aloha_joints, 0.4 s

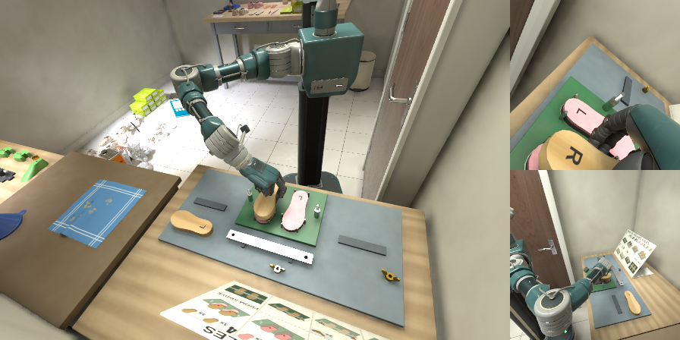R joints 95 72 -103 103 120 -52 -52, 494 -225 72, 2 6 -100, 35 94 7, 42, tips 15 16 124, 23 73 125, 7 73 126, -10 42 56, -22 42 51. Torso joints 605. Base. Camera 976 -195 647, -71 -10 -70, -2 99 -12
[1.658, 1.256, -1.804, 1.801, 2.103, -0.902, -0.904, 0.43, 0.015, 0.016, 0.124, 0.023, 0.073, 0.125, 0.007, 0.073, 0.126, -0.010, 0.042, 0.056, -0.022, 0.042, 0.051, 0.605, 0.000, 0.000, 0.000]

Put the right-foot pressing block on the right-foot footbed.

[1.663, 1.279, -1.816, 1.847, 2.034, -0.863, -0.854, 0.28, 0.016, 0.038, 0.120, 0.022, 0.062, 0.123, 0.006, 0.062, 0.123, -0.011, 0.042, 0.056, -0.021, 0.042, 0.051, 0.605, 0.000, 0.000, 0.000]
